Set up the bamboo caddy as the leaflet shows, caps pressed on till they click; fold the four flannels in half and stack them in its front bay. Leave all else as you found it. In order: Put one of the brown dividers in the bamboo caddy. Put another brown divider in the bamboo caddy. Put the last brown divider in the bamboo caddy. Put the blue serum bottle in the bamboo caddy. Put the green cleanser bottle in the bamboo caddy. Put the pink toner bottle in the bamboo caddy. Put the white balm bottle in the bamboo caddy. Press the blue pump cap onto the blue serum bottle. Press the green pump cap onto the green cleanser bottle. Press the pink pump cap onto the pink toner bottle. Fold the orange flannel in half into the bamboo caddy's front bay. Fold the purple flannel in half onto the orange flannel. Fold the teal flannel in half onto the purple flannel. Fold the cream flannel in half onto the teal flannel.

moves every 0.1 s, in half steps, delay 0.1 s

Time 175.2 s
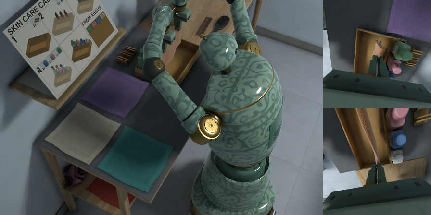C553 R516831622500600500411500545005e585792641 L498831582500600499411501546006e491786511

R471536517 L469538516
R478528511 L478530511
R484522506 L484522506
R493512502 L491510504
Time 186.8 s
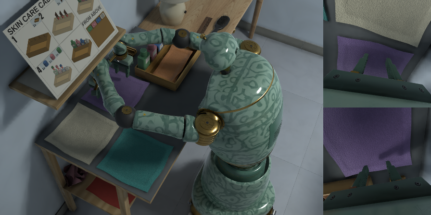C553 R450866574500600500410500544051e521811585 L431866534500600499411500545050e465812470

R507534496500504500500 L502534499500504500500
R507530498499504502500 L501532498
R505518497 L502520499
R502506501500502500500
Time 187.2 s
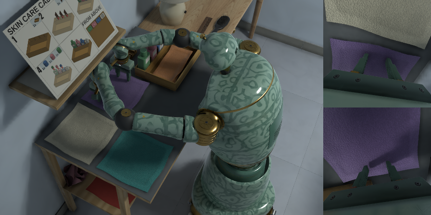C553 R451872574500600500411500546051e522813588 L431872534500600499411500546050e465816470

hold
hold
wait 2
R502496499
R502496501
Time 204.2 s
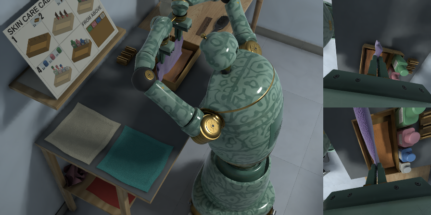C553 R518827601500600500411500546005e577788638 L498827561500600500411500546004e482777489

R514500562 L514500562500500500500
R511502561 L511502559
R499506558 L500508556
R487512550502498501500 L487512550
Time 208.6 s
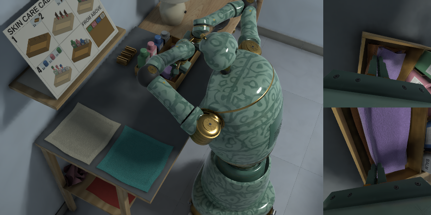C553 R532865614477597512414474544005e606813647 L513866574477597512414474544004e485795509

hold
hold
R501498498500500500515 L500500500500500500516
hold
hold
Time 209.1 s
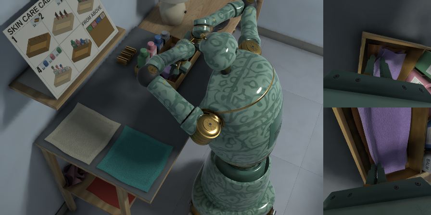C553 R532865614477597512414474544005e606813647 L513866574477597512414474544020e485795509

hold
hold
hold
hold
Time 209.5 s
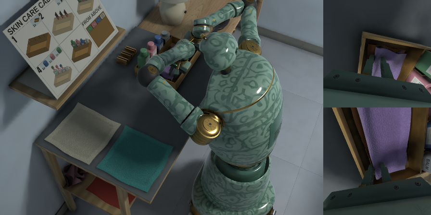C553 R532865614477597512414474544020e606813647 L513866574477597512414474544020e485795509

hold
R505492497 L505492497
R509486496 L510484494
R512478495 L512476493
R512472493 L512472493
R510468494 L510468494
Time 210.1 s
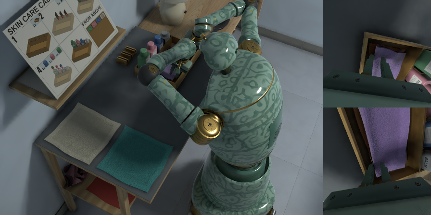C553 R534863613477597512414474544020e607812647 L514863573477597512414474544020e486793509

R507466496 L507464496
R502464499 L503462497
R500462500 L501462498
R500464500 L500466500
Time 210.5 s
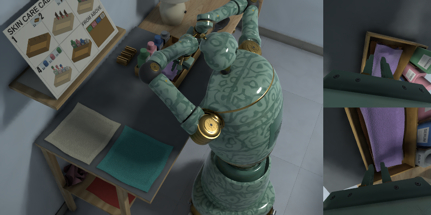C553 R535855613477597512414474544020e608810646 L516856572477597512414474544020e487788508

R501470498 L502470501
R501476498 L501476498
R500482500 L501482498
hold
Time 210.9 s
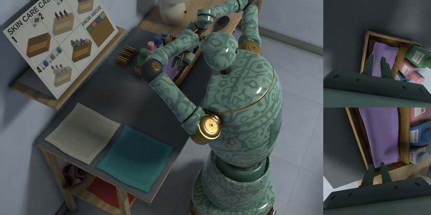C553 R535849613477597512414474544020e607808646 L515849572477597512414474544020e489784506

hold
hold
hold
L500498500
R497498489500500500530e489490501 L496498491500502500530
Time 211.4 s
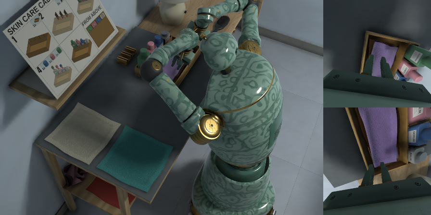C553 R535848613477597512414474544020e607807646 L515848572477597512414474544020e489784506

R491500471499502498500e470482502 L489500472499502498500
R484502452497502495500e446476502 L479502453499502496500
R478502436498504493500e424474498 L471502436497502495500
R472502426498504493500e406470494 L468502427496504493500
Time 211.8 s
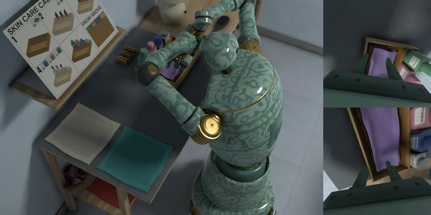C553 R532848603480597511414477546050e596803646 L511849564480597511414477546050e483784498

R471502416496504493500e397470483 L464502418494504492500
R468502413494504492500 L463502415494504492500
R468502413494504492500 L461502413494504492500
R468502413494504492500 L461502413494504492500
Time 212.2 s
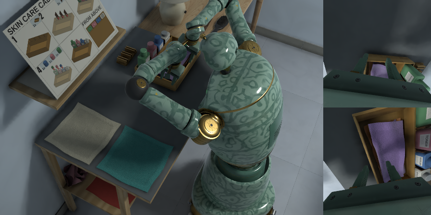C553 R525849585486599508414484549050e574797640 L504849546486599508415484549050e474786480

R468502413494504492500 L461502413494504492500
R468502411494504492500 L461502413493504494500
R468504413496504493500 L463502413493504494500
R468504413495504495500 L461502413494504492500
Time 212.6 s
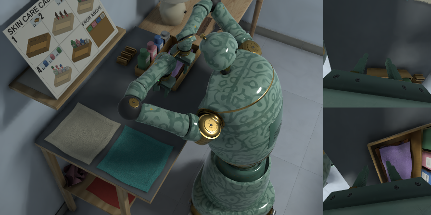C553 R519850568492600505415490552050e557796632 L497850530491599506415489552050e470789464

R468502413493504494500 L461502413494504492500
R468502417493504494500 L464502418494504492500
R472502426495504495500 L468502427493504494500
R479502440497504495500 L473502439495504495500
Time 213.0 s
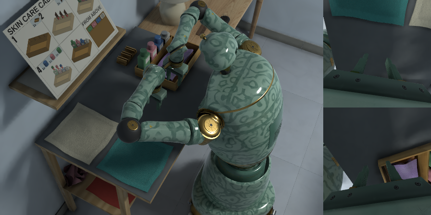C553 R512851550497600502417497555050e541797618 L489850512497600503417496555050e471795443

R483500456497502497500 L481500454497502497500
R489500472 L487500470
R497500489498500499500 L495500488498500499500
hold
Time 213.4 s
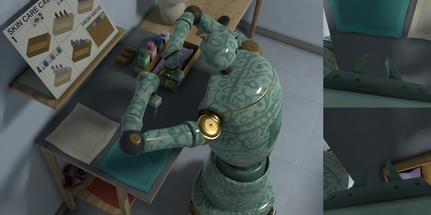C553 R509851541500600500417500556050e534798609 L485851503500600501417499556050e473799431

R502498501 L502498501
hold
B500503501
B500512504
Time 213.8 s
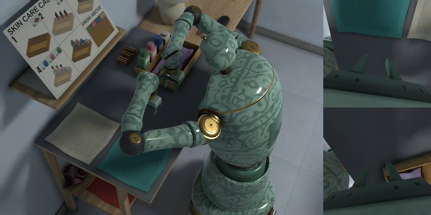C553 R509851541500600500417500556050e534798609 L485851503500600500417500556050e473798431

B501524509
B501536514
B501546518
B502554520
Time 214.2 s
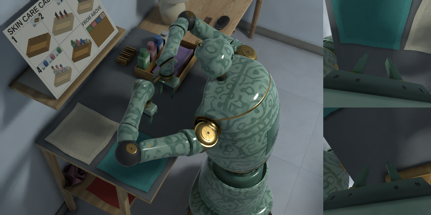C553 R502851528500600500416500554050e527798599 L479851489500600500416500554050e471798420

B502557521
B501557521
B501554521
B501550519
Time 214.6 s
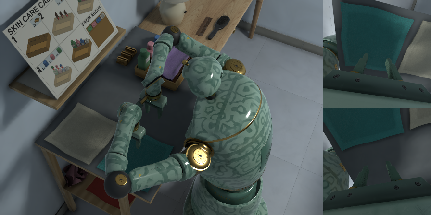C553 R489851500500600500412500548050e510798573 L469851460500600500412500548050e465798391

B501542516
B501530511
B501517507
hold
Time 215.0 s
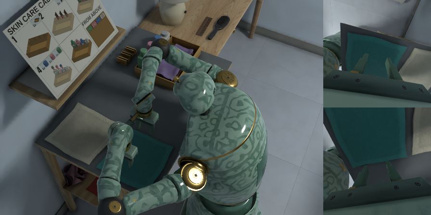C553 R481851480500600501410500544050e497798553 L463851440500600501410500544050e461798368

hold
hold
hold
hold
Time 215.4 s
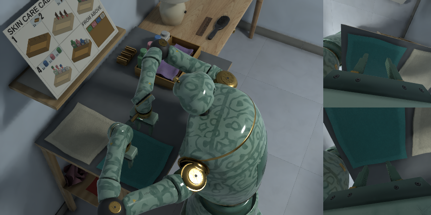C553 R481851480500600500410500544050e496798551 L463851439500600500410500544050e461798367

hold
hold
R502524501 L500526500
R502550501 L499552502
R500562500 L498562501
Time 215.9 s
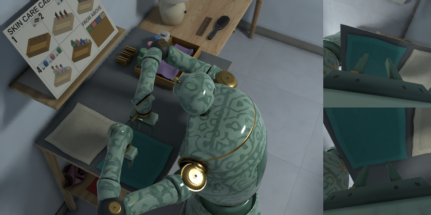C553 R481855480500600500410500544050e496801551 L463855439500600500410500544050e460802367

R500558500500502500500 L499556502500502500500
R502534501 L502534501
hold
hold
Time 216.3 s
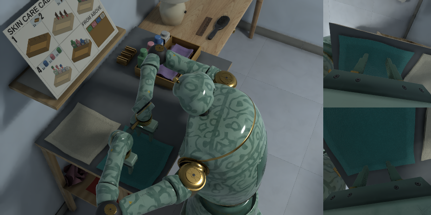C553 R481864480500600500411500545050e495806551 L462864440500600500411500545050e459806367

hold
R500514500 L498516499
R500528500 L498530501
R500534500 L498536501498502499500
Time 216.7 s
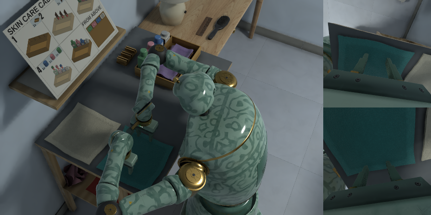C553 R481866480500600500411500545050e494808551 L462867440500600500411500545050e458808367

R500530500500502500500 L498534501
R502518501 L498520501
L500506500
R502500501
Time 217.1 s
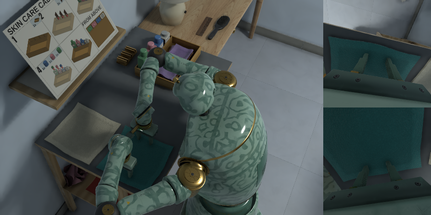C553 R481872480500600500411500546050e494810551 L461872440500600499411500546050e457811368

hold
hold
hold
L500500500
R501502498 L500502500
